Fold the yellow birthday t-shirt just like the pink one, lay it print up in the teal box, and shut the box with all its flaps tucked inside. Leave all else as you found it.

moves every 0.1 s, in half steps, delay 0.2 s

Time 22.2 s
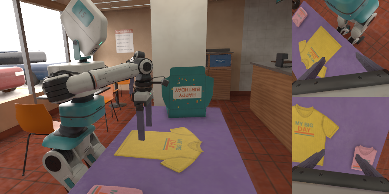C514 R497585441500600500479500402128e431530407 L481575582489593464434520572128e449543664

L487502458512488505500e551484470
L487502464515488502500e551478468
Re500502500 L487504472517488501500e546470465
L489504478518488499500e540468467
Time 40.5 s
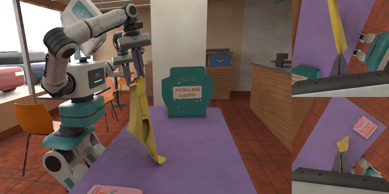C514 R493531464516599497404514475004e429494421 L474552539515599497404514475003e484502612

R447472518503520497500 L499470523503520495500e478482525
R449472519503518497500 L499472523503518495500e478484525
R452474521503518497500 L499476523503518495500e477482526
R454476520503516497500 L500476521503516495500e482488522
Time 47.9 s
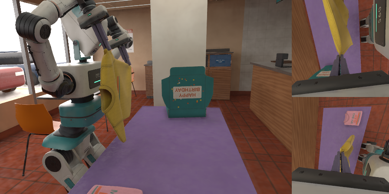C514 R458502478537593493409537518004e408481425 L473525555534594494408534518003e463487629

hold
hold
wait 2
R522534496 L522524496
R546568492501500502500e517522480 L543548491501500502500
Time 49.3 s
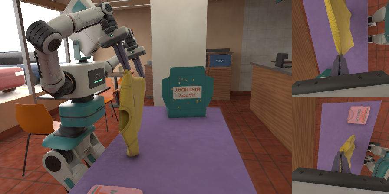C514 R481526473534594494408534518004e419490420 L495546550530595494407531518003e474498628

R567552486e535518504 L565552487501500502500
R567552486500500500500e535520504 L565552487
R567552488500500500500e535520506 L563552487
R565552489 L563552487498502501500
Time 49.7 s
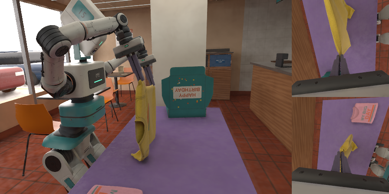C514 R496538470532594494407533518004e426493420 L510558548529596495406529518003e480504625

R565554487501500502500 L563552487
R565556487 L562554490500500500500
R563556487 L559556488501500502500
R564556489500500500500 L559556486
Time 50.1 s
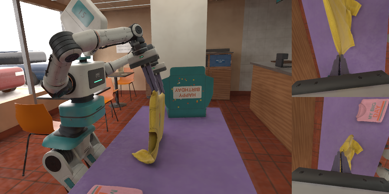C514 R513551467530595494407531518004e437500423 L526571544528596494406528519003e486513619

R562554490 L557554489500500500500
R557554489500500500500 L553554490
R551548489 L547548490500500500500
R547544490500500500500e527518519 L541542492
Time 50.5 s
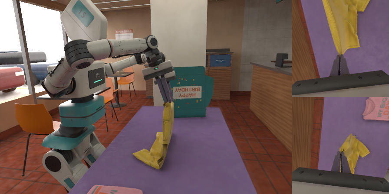C514 R527564465529595494406530518004e446506427 L539584542526596495405526519003e491520613

R541540492501500502500 L538538493500500500500
R536536493 L534536494499500502500
R530530495 L527530494
R522522496500500500500 L519522494500500500500
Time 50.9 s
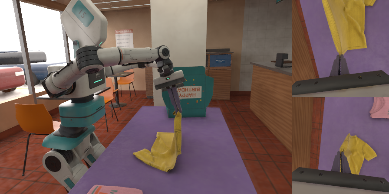C514 R536573463528596494406528518004e451510430 L547593540525597496405525519003e493524609

R512512498 L510512497
hold
hold
hold
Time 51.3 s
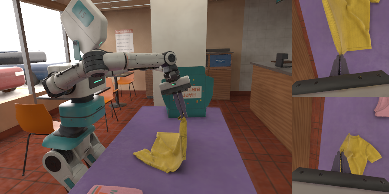C514 R541578462527596494406528518004e455513433 L551598539524597495405524518003e494527605

hold
hold
hold
hold
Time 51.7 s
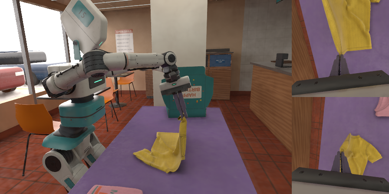C514 R541578462527596494406528518004e455513433 L551598539524597495405525518003e494527605

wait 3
R517516495 L518516497499500496500
R533532490501500498500 L538534493499500490500e504510484
R539540490501500496500 L544542493498500488500e504518486
R538536493498500492500 L539538492498502488500e503524491
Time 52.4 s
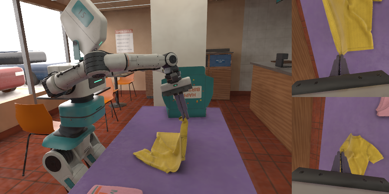C514 R543581461528596495406528518004e456514433 L554600539526596495405527518003e494528605

R534534494498500492500 L536538493497502489500e503522491
R534536494498500492500 L536538493496500487500
R534538494497500490500 L538538493498500486500
R534536494498500486500 L538538495497500484500
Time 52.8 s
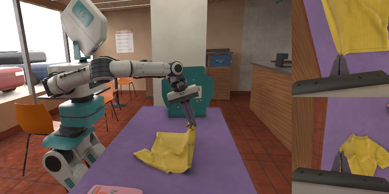C514 R551589460532595494407533518004e459519436 L563609537534594493408535518003e495532601

R534536494497500484500 L538538493497500484500
R531536493497500484500 L536536493497500484500
R524536495498500488500 L527532494498500488500
R516532497500500492500 L518526497498500492500
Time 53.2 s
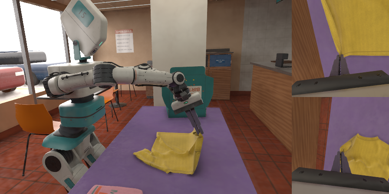C514 R560598458542590492411543517004e462526437 L572619535546589491413546517003e496539598

R502526499 L508518500
R488522502500500500500 L502512499499500498500
R478522503499500504500 L498508501
R470522505502502506500 L498508501
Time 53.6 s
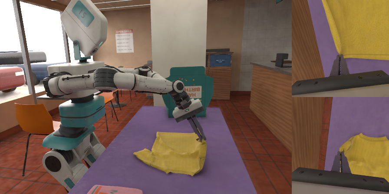C514 R560605458545589492413546517004e461529436 L575623535549587490415550517003e496542597

R467520508502502508500 L498508501
R466520506500500508500 L496508501
R467522508500498508500 L494508502
R468526505502500508500 L494508502
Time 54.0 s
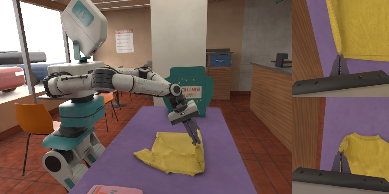C514 R554609459541591492411542518004e460529435 L574625535549587491415550517003e496543597

R468528505503500510500 L494506502501500502500
R466528506503500511500e499500498 L492506502501500504500
R468528505501500510500e499502498 L492508502501500504500
R471528507500500508500e499504498 L492508500501500504500
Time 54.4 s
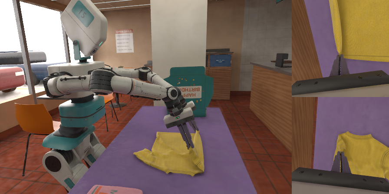C514 R547615460535593493408536518004e459530432 L573626535548587491414549517003e496544597

R471530507502500508500e499508496 L492506500
R474526504502500508500 L492506502501500502500
R474526504502500508500 L492506502501500504500
R476528505502500506500 L492506500
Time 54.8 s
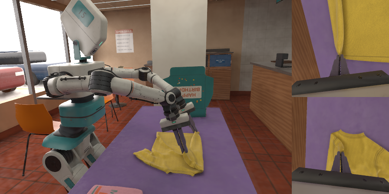C514 R540621462529596494406530518004e459531432 L571628536546588491413547517003e496544597

R478530504500500506500 L492506500499500502500
R480526504500500506500 L492506502499500502500
R489514503 L496504501501500502500
hold
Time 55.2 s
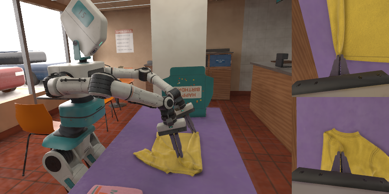C514 R535627463524597495405525518004e459533431 L569629536544590491412545517003e496544598

hold
R500502500
R500502500500500500524 L500500500500500500521
R500500500
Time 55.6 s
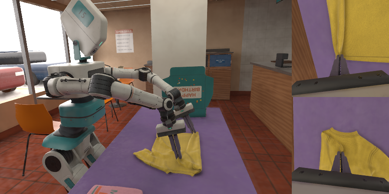C514 R534628463524597495405524518004e459534431 L569630536543590492412544517003e496545597

hold
hold
hold
hold
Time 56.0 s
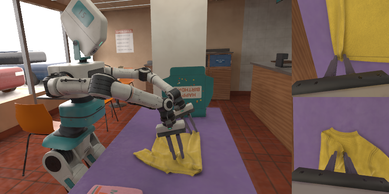C514 R534629463524597495405524518028e459534431 L569630536543590492412544517024e496545597

R500498500500500500506 L498498501500500500505
R496490501 L494490502501500502500
R494482502501500502506 L490482503501500504506
R492476500 L488476502501500504500
R489472503501500502500 L484472503500500506504
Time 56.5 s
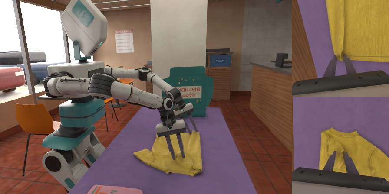C514 R534628463524597495405524518034e458533431 L568629536543590492412543517029e496544598

R483468505502500506500 L476466503501500510500
R477462507502500508504 L472462504502500512503
R472458511502500508500 L466458504502500514500
R467458514500500508500 L461458508505500515503
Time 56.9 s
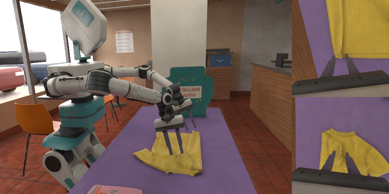C514 R531621464521598496404522519040e457530429 L564622537538592492409539517039e496540600

R463466515500500508500 L457466509505500515500
R461476516502500508500 L456476507503500516500
R457488517502500508500 L454488506503500516500
R455498518501500510503 L452498506503500516500
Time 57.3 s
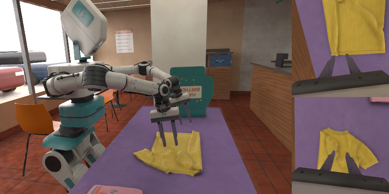C514 R524613466516599497403516519044e454525427 L556614538528596495406529518045e495535603

R451504519501500510500 L448504509503500518500
R450504521503500510500 L447504510503500518500
R446506521501500510500e494492495 L444504509505500515500
R442510524501500510500e494492495 L442506509505500515500
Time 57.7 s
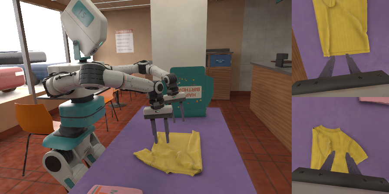C514 R514611471509600498402510519044e452523425 L545612540516599497403516519045e495533605

R439514525503500510500e494496495 L438510510503500516500
R440516524503500510500e494502494 L440512510503500516500
R463510515 L462508507
hold
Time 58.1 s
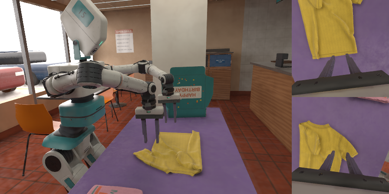C514 R501614476503600500402503519047e451522424 L532614542504600499402504519045e494533608

hold
hold
R483522505500508500497 L484522503501500502497
R466542510500514500494 L469542507501500502494
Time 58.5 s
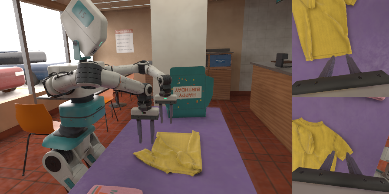C514 R496615478500600500402500519047e450522423 L527615543501600500402501519045e494534609

R464546511500514500500 L467546508
R469540509500514500491 L471540507500500500490e496510516
R477536507500514500500 L478534504e497506511
R485530507500514500500 L485532505
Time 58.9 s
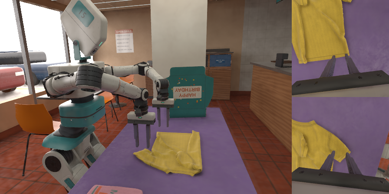C514 R491622479500600500404500527041e451525423 L522622544500600500402500519039e494537611

R489526503 L490528503500500500500
R496522501500502500500 L496522501
R498520501 L498520501
R498518499 L500518500
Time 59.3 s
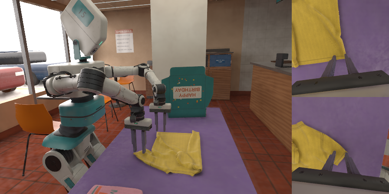C514 R487630481500600500406500535038e452529424 L518630545500600500402500519035e493540612

R499514498 L500514500
R500510500 L500508500
L500506500
hold
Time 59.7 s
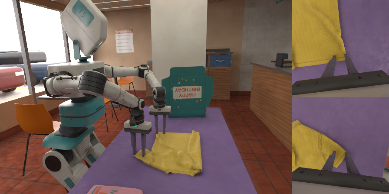C514 R487633480500600500407500536038e453530424 L518633545500600500402500519035e494541612

hold
R498506501501500502490 L498504501500500500494
L498504501500500500490
L498504501501500502490
R496506501 L496504501501500502490
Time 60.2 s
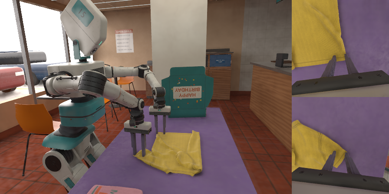C514 R487633481501600500407501536038e453530424 L518633545501600500402501519035e494541612

R494506500501500502493 L496504501498500501496
R494506500501500502490 L496504501498500501490
R494506500 L496504501501500502490
R494506500501500502495 L494504502
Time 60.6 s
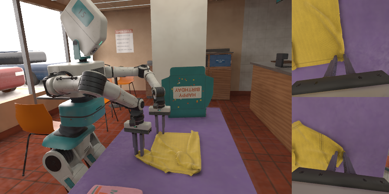C514 R486633481501600500407501536021e453530424 L518633545501600500402501519025e493541612

L494504500501500502497
R496506499499500502497 L496504501500500500495
R494506500 L496504501
L496504501
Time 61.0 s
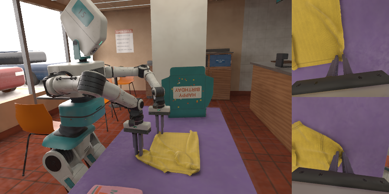C514 R486633481501600500407501536011e452530423 L517633545500600500402500519015e493541613

L496504501501500502500
R496506499501500502494 L498504501501500502494
R496506499501500502494 L498504501501500502494
hold
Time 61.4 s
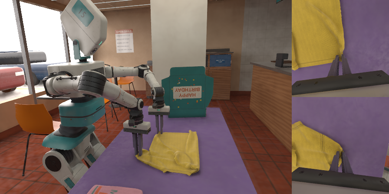C514 R486633481501600500407501536011e452530423 L516633546501600500402501519011e493541613

hold
hold
L500504500500500500490
hold
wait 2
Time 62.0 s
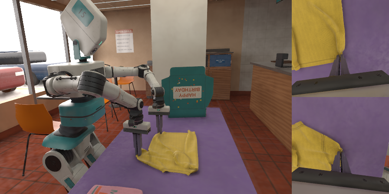C514 R485633481501600500407500536004e452530423 L516633546500600500402500519004e493541613

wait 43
R493502496498496501500 L497500503
R488496493500494500500 L494496506
R484494494501494502500 L490492507
R482492495501494502500 L488490508
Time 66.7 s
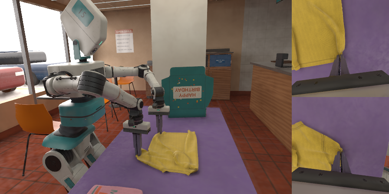C514 R485633480501600500406501534004e451530422 L516633546500600500402500519003e493541614

R482492497500494500500 L488492508
R481494499500494500500 L486496508
R477498501498494501500 L484498509
R475498501498494501500 L480498510
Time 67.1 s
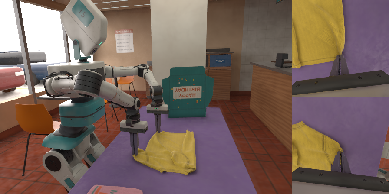C514 R481631480500600500405500530004e449529420 L513631548500600500402500519003e492540616

R471498502500494500500 L476498511
R468498504500492500500e492492494 L474498512
R466500504501492502500e495492497 L472498513e496494514
R464500507501494502500 L471500513e495492512
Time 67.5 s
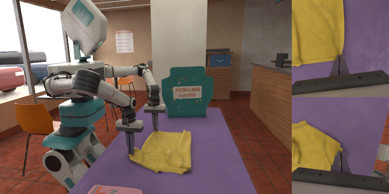C514 R476631480500600500403500526004e448528419 L509631550501600500402501519003e491539619

R464500507500494500500 L472500511
R466500506500494500500 L472500511
R470500505 L472500511
R470500505 L473500508
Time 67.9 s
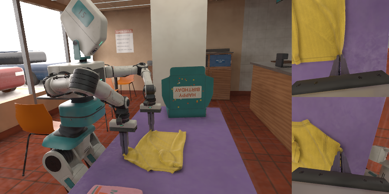C514 R467630481500600500402500520004e447527418 L502630553501600500402501519003e490538623

R468500505 L475500508
R470500505 L475502508
R470500505 L475502508
R470502505 L475500508
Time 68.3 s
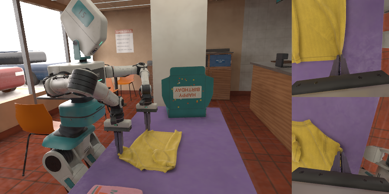C514 R460630483500600500402500520004e446528417 L496630554501600500402501519003e489538625

R473502506 L475500506
R476500505 L476500505
R484498503 L485500505
hold
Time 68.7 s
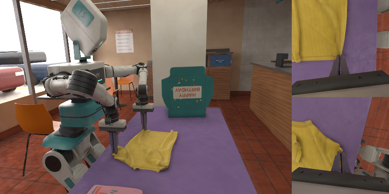C514 R455631484500600500402500520004e446529417 L491630556501600500402501519003e488538627

hold
hold
hold
R511478497e493478498 L506494498
R523456493e487464498 L509486495
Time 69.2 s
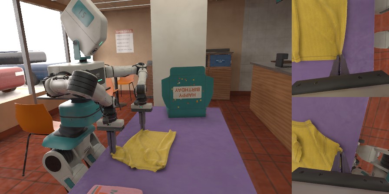C514 R453630484500600500402500520004e446529417 L489630556500600500402500519003e488538627

R527452494 L511482497
R529456491 L511484497
R533460490 L513488496
R535464491 L515488495
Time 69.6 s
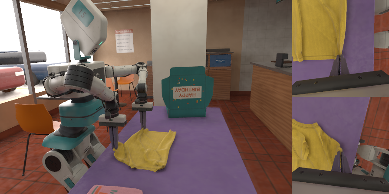C514 R457623483500600500402500520004e443523416 L491628556500600500402500519003e488537627

R539466490 L515488495500502500500
R543468489500502500500 L515490495
R546470486 L517492495500504500500
R548474487500502500500 L519492494
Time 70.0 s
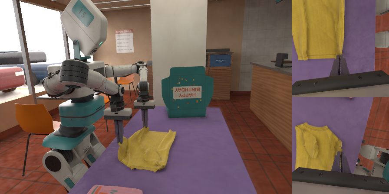C514 R464614481500600500402500520004e440519415 L494625555500600500402500519003e488536626

R548480487498504501500e507488510 L520494496500502500500
R548488487e510490512 L518496497500504500500
R548498487499502498500e511500509 L517500495500504500500e503494491
R547508488499504498500 L517504495500504500500
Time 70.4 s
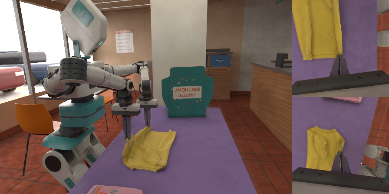C514 R475608478499600500402499522004e440517416 L498623553500600500402500521003e489535625

R547518488500506500500 L519508494500504500500
R545524489 L517510495500504500500
R542528487499504498500 L515510495500504500500
R538530488499504498500 L513512496500506500500
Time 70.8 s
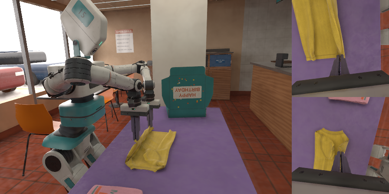C514 R486610475499600500403499525004e444518418 L502624552500600500403500525003e490535623

R535530491499504498500 L513512496
R533530492 L511512497
R533530492 L510510497500502500500
R529534493500502500500 L510512499
